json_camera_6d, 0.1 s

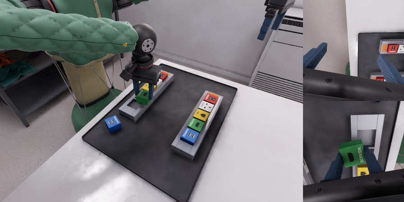R -27 -26 664, 0 72 69, -93 -25 26, 44. L 416 -248 640, 1 72 70, -72 48 -49, 110. Camera 538, -1 -72 -70
{"right": {"position": [-0.027, -0.026, 0.664], "rotation": [-0.358, 0.647, -0.673, -0.934, -0.245, 0.261], "gripper": 0.044}, "left": {"position": [0.416, -0.248, 0.640], "rotation": [0.689, 0.503, -0.522, -0.725, 0.484, -0.491], "gripper": 0.110}}

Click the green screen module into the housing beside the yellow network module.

{"right": {"position": [-0.036, -0.052, 0.691], "rotation": [-0.514, 0.604, -0.610, -0.858, -0.355, 0.371], "gripper": 0.034}, "left": {"position": [0.416, -0.248, 0.640], "rotation": [0.689, 0.502, -0.523, -0.724, 0.484, -0.491], "gripper": 0.110}}
